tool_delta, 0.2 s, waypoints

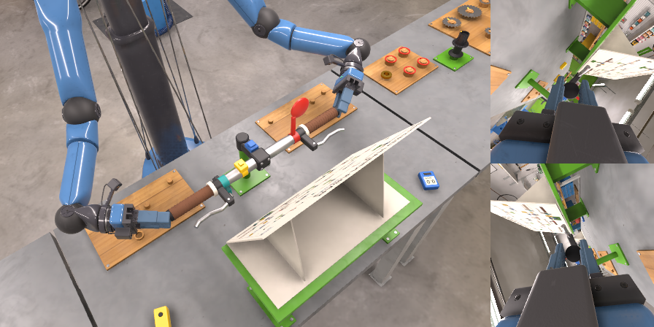R -249 804 455, 99 15 3, -15 97 21, 29. L 232 805 811, -35 29 -89, 29 -87 -41, 29. Base. Camera 973, -5 79 61, 100 6 0

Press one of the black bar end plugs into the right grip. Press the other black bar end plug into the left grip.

R498500503500498500471 L498500503500499500471 B500499500
